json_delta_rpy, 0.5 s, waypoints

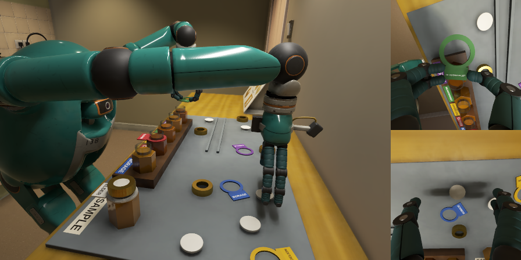R 694 -166 61, 0 0 -100, 13 -99 0, 126, tips 0 -75 146, 12 74 147, -12 74 146. L 374 219 109, -1 2 -100, 98 -19 -2, 35, tips 0 27 130, 12 -25 131, -12 -25 131. Base. Camera 664 -628 330, -26 90 -36, 96 29 2

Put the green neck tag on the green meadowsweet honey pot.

{"right": {"position": {"x": 0.1, "y": 0.0, "z": 0.0}, "thumb": {"thumb_x": 0.0, "thumb_y": -0.3, "thumb_z": -0.6}, "index": {"index_x": 0.0, "index_y": -0.9, "index_z": -0.4}, "middle": {"middle_x": 0.0, "middle_y": -0.5, "middle_z": 0.1}}, "left": {"position": {"x": -19.7, "y": -93.5, "z": 13.7}, "rotation": {"roll": -0.4, "pitch": 0.2, "yaw": -50.1}, "grip": 0.16, "thumb": {"thumb_x": 0.0, "thumb_y": -6.5, "thumb_z": -3.1}, "index": {"index_x": 0.0, "index_y": 5.9, "index_z": -2.0}, "middle": {"middle_x": 0.0, "middle_y": 5.4, "middle_z": -2.0}}, "base": {"forward": -0.3, "left": -0.3, "turn_left": 0.0}}
